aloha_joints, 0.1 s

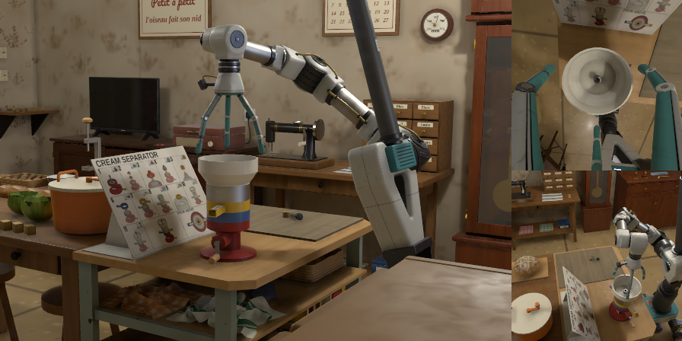R joints 145 1 -91 70 -54 102 5, 480 166 303, 0 0 -100, -38 -93 0, 175, tips 0 -97 199, 83 48 200, -83 48 200. Torso joints 145. Base. Camera -628 1770 526, 53 -83 -14, -84 -54 1
[2.526, 0.010, -1.590, 1.218, -0.943, 1.776, 0.082, 1.00, 0.000, -0.097, 0.199, 0.083, 0.048, 0.200, -0.083, 0.048, 0.200, 0.145, 0.000, 0.000, 0.000]

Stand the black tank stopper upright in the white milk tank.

[2.528, 0.009, -1.589, 1.210, -0.942, 1.782, 0.078, 0.95, 0.000, -0.088, 0.199, 0.076, 0.044, 0.200, -0.076, 0.044, 0.200, 0.145, 0.000, 0.000, 0.000]
